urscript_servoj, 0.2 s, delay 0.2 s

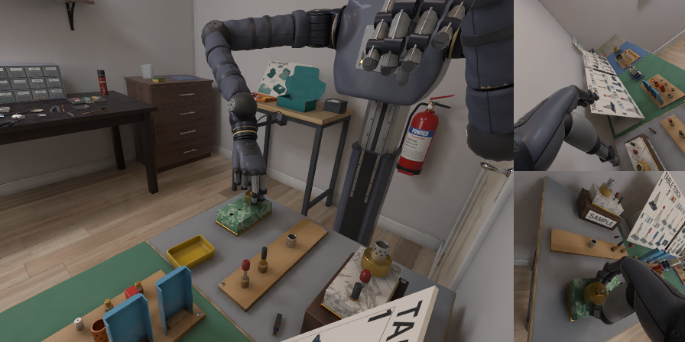R joints 80 44 -115 104 58 -26 24, 492 -108 57, 1 1 -100, 58 81 1, 34, tips 16 22 124, 24 71 125, 6 71 124, -10 42 56, -22 42 51. L joints 58 13 -19 105 17 -111 23, 609 165 388, 17 0 -99, -99 0 -17, 96, tips 15 12 123, 21 -106 124, 4 -106 125, -13 -107 122, -28 -104 102. Torso joints 803. Camera 940 250 404, -71 -56 -44, -64 76 7
servoj([1.4002, 0.7691, -2.0013, 1.8198, 1.0086, -0.4499, 0.4102]) # right
rq_move(166) # right
set_thumb([0.016, 0.022, 0.124]) # right
set_index([0.024, 0.071, 0.125]) # right
set_middle([0.006, 0.071, 0.124]) # right
set_ring([-0.010, 0.042, 0.056]) # right
set_little([-0.022, 0.042, 0.051]) # right
servoj([1.0111, 0.2249, -0.3395, 1.8404, 0.2907, -1.9383, 0.4101]) # left
rq_move(0) # left
set_thumb([0.015, 0.012, 0.123]) # left
set_index([0.021, -0.106, 0.124]) # left
set_middle([0.004, -0.106, 0.125]) # left
set_ring([-0.013, -0.107, 0.122]) # left
set_little([-0.028, -0.104, 0.102]) # left
set_torso([0.803])

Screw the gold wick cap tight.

servoj([1.3198, 0.7852, -1.9116, 1.8491, 0.8455, -0.5435, 0.5994]) # right
rq_move(204) # right
set_thumb([0.018, 0.046, 0.118]) # right
set_index([0.022, 0.058, 0.122]) # right
set_middle([0.006, 0.061, 0.121]) # right
set_ring([-0.010, 0.042, 0.057]) # right
servoj([1.0115, 0.2243, -0.3399, 1.8390, 0.2903, -1.9375, 0.4101]) # left
